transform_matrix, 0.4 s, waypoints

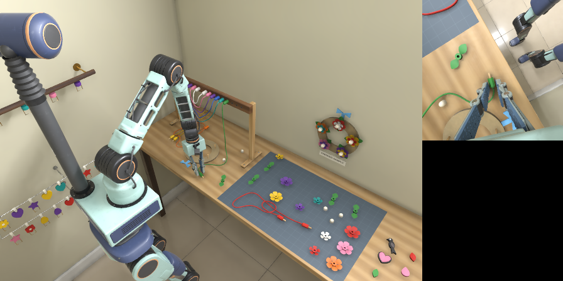R 425 72 35, -3 -13 -99, -97 23 0, 21. Base. Camera -220 -786 1123, 50 58 -65, 71 -70 -7
matrix: -0.229 -0.973 -0.027 0.425 -0.964 0.231 -0.131 0.072 0.134 -0.004 -0.991 0.035; gripper: 0.021
base: 0.000 0.000 0.000

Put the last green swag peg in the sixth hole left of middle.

matrix: -0.230 -0.973 -0.026 0.425 -0.964 0.231 -0.130 0.072 0.132 -0.005 -0.991 0.019
